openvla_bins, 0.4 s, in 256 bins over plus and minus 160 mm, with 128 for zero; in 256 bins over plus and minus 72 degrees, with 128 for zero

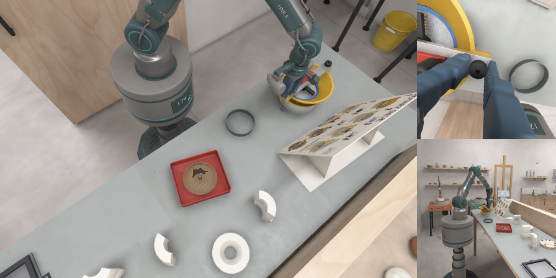R 293 -175 959, 0 44 90, -82 51 -25, 26. Base. Camera 928, 0 -45 -90

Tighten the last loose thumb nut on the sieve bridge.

127 120 132 127 168 208 0 128 128 128
